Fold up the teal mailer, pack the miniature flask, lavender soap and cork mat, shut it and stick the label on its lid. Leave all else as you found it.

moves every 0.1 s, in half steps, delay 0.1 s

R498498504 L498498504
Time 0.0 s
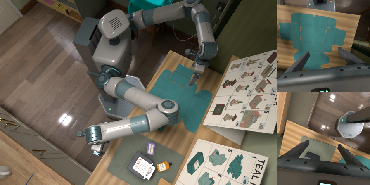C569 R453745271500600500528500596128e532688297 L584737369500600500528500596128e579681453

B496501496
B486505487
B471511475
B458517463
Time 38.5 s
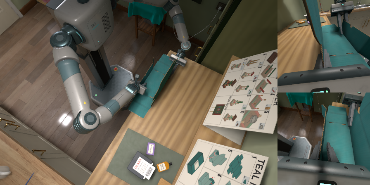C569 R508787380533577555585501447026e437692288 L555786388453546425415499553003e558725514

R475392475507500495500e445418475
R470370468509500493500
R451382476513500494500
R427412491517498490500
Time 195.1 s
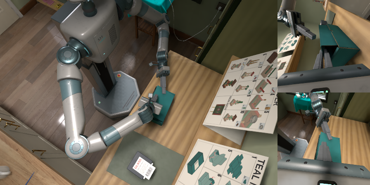C569 R528753339531571564590500457000e430698262 L541764348499520402471594519007e546754499

L500502502500500500523
L502500502
L502492504500498500500e492508499
L501486528504488497500e454534515
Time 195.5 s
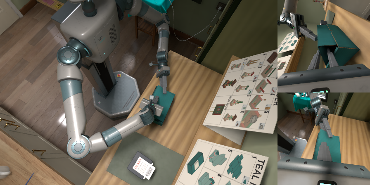C569 R529755339531571563590499457000e431699262 L541764348499520402471594519030e546754499

L499482554511476495500e406566531
L496480580513466494500e368584538
R498502502 L499480591515462494500e353586531
R498512502 L506482585516468500500e382562522
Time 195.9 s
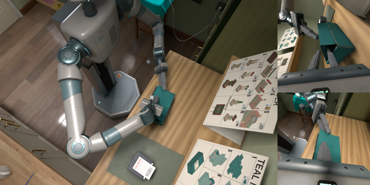C569 R529755339531571564590500457000e431699262 L541761355511525404471593521030e535762502

R498522502 L514486568517478508496e430534510
R498532502 L521490541520490519500e499502494
R500536500 L526494517521500527496
R502538500 L528494499522504533500
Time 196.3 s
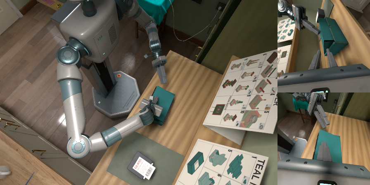C569 R528758339531571564590500457000e431700262 L543759365520535409464590526022e522769506

R502538500 L527494493524508537497
R500536502 L525492493524508537500
R498536502 L523492495524510537497
R498534502 L523492495524510537500
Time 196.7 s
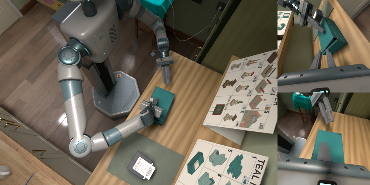C569 R529764339531571564590500457000e431703263 L548759364509549413449577538016e535763500

R500532502 L523492495522508535500
R500524502 L517492496515506526500
hold
hold
